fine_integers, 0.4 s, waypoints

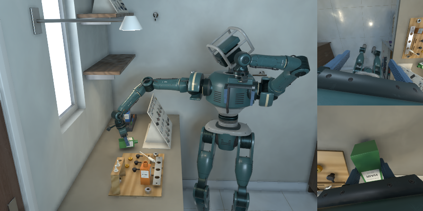R 245 -631 846, -14 22 -97, -84 -55 -1, 49. L 411 68 1261, 0 0 -100, 0 -100 0, 110. Base. Camera 1693 108 1683, -89 -31 -34, -33 94 -1
24474,-63130,84612,-26333,14200,3412,4911,41145,6764,126061,31410,27,19,11000,0,0,0

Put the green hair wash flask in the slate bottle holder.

26609,-65742,84914,-30142,5659,3840,3926,41136,6778,126060,31409,28,14,11000,-19,-6,-2
